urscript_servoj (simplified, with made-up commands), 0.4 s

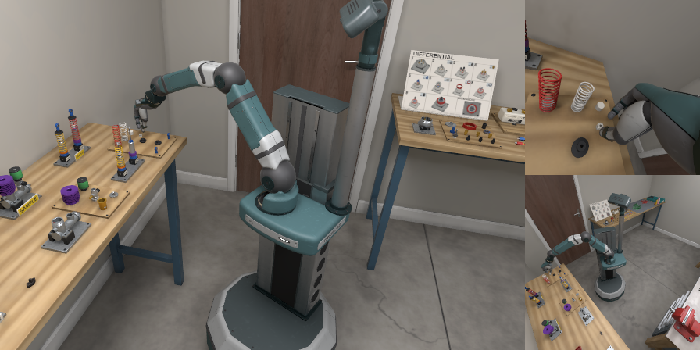R joints 91 32 83 27 15, 76 -668 41, 15 -3 -99, -21 -98 0, 10, tips 15 29 125, 15 64 125, 6 44 74. Torso joints 477. Base. Camera 968 582 790, -68 -49 -54, -61 79 6
servoj([1.5810, 0.5549, 1.4521, 0.4746, 0.2566])
rq_move(228)
set_thumb([0.015, 0.029, 0.125])
set_index([0.015, 0.064, 0.125])
set_middle([0.006, 0.044, 0.074])
set_torso([0.477])
set_base([0.000, 0.000, 0.0000])

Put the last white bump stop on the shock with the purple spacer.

servoj([1.5787, 0.5644, 1.4593, 0.4580, 0.2582])
set_thumb([0.015, 0.029, 0.124])
set_middle([0.006, 0.043, 0.075])
set_base([0.000, 0.000, 0.0003])
